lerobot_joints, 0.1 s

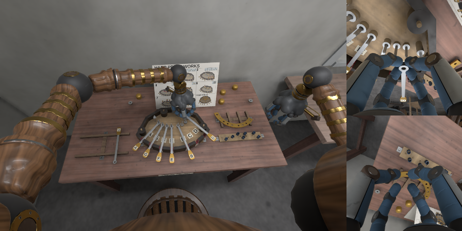R joints 96 52 -85 112 55 -107 -63, 493 -575 221, 0 0 -100, 31 95 0, 28, tips 0 -24 179, 24 0 179, 0 24 179, -24 0 179. L joints 14 70 -101 83 -95 72 66, 596 -115 137, -20 -15 -97, 98 -7 -19, 14, tips 0 15 177, 17 -1 177, 1 -18 179, -17 -1 178. Torso joints 524. Base. Head -4 58. Camera 106 -10 934, 52 -4 -85, -8 -100 0
{"right_j1.pos": 95.7, "right_j2.pos": 52.0, "right_j3.pos": -84.8, "right_j4.pos": 111.7, "right_j5.pos": 54.7, "right_j6.pos": -106.9, "right_j7.pos": -63.5, "right_grip.pos": 15, "right_thumb_x.pos": 0.0, "right_thumb_y.pos": -24.0, "right_thumb_z.pos": 178.7, "right_index_x.pos": 24.0, "right_index_y.pos": -0.2, "right_index_z.pos": 178.5, "right_middle_x.pos": 0.0, "right_middle_y.pos": 24.0, "right_middle_z.pos": 178.5, "right_ring_x.pos": -24.0, "right_ring_y.pos": -0.2, "right_ring_z.pos": 178.5, "left_j1.pos": 13.9, "left_j2.pos": 69.8, "left_j3.pos": -101.3, "left_j4.pos": 82.8, "left_j5.pos": -95.0, "left_j6.pos": 72.2, "left_j7.pos": 66.1, "left_grip.pos": 7, "left_thumb_x.pos": 0.0, "left_thumb_y.pos": 15.1, "left_thumb_z.pos": 176.7, "left_index_x.pos": 16.5, "left_index_y.pos": -1.1, "left_index_z.pos": 176.8, "left_middle_x.pos": 1.1, "left_middle_y.pos": -18.4, "left_middle_z.pos": 179.1, "left_ring_x.pos": -17.2, "left_ring_y.pos": -1.0, "left_ring_z.pos": 178.4, "t1.pos": 524.2, "forward.pos": 0.0, "left.pos": 0.0, "turn_left.pos": 0.0, "pan.pos": -4.4, "tilt.pos": 58.1}

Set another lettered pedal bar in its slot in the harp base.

{"right_j1.pos": 95.7, "right_j2.pos": 51.9, "right_j3.pos": -84.9, "right_j4.pos": 111.8, "right_j5.pos": 54.7, "right_j6.pos": -106.9, "right_j7.pos": -63.4, "right_grip.pos": 15, "right_thumb_x.pos": 0.0, "right_thumb_y.pos": -23.9, "right_thumb_z.pos": 178.7, "right_index_x.pos": 24.4, "right_index_y.pos": -0.4, "right_index_z.pos": 178.9, "right_middle_x.pos": 0.0, "right_middle_y.pos": 24.6, "right_middle_z.pos": 179.0, "right_ring_x.pos": -24.4, "right_ring_y.pos": -0.4, "right_ring_z.pos": 178.9, "left_j1.pos": 13.5, "left_j2.pos": 68.1, "left_j3.pos": -101.8, "left_j4.pos": 81.0, "left_j5.pos": -95.8, "left_j6.pos": 70.1, "left_j7.pos": 65.8, "left_grip.pos": 0, "left_thumb_x.pos": 0.0, "left_thumb_y.pos": -6.1, "left_thumb_z.pos": 163.2, "left_index_x.pos": -13.7, "left_index_y.pos": 1.0, "left_index_z.pos": 157.3, "left_middle_x.pos": 0.0, "left_middle_y.pos": 23.6, "left_middle_z.pos": 145.1, "left_ring_x.pos": 21.6, "left_ring_y.pos": -2.9, "left_ring_z.pos": 147.5, "t1.pos": 524.4, "forward.pos": 0.0, "left.pos": 0.0, "turn_left.pos": 0.0, "pan.pos": -4.4, "tilt.pos": 58.1}
